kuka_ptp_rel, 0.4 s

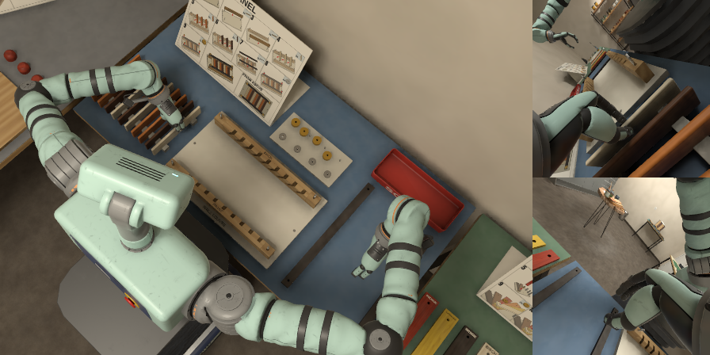R joints 91 89 -86 100 -120 149 -31, 362 -400 1048, 0 0 -100, -100 0 0, 35, tips 13 15 104, 18 63 105, 3 63 106. L joints 13 69 -21 114 124 -77 -44, 347 266 864, 1 -8 -100, 0 100 -8, 0, tips 13 -31 104, 13 -47 106, 5 -37 58. Torso joints 260. Base. Camera 6 -306 2305, 27 18 -95, 67 -74 5

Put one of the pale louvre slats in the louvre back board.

R: GRIP(35.5)
L: PTP_REL {A1 2.86, A2 6.79, A3 3.47, A4 4.51, A5 7.33, A6 -1.21, A7 5.08}
L: SET_middle({middle_x 0.0, middle_y -0.1, middle_z -2.4})
